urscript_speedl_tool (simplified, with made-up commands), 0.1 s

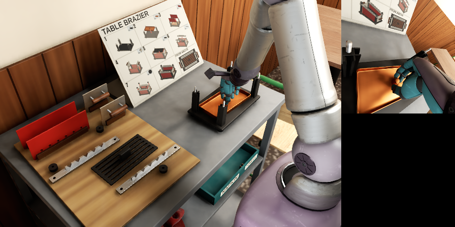R 196 693 886, 0 100 0, -7 0 100, 15, tips 15 32 124, 21 65 126, 4 59 126, -13 59 122, -27 62 109. Base. Camera 738, 0 65 76, 100 0 0

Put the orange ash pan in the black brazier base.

speedl(in_tool([0.000, 0.000, 0.000, 0.00, 0.00, 0.00]), a=5)
rq_move(226)
set_thumb([0.000, 0.015, 0.005])
set_index([0.000, 0.000, 0.000])
set_middle([-0.005, 0.012, 0.001])
set_ring([0.000, -0.017, 0.000])
set_little([-0.001, -0.012, 0.000])
set_base([0.000, 0.000, 0.00])
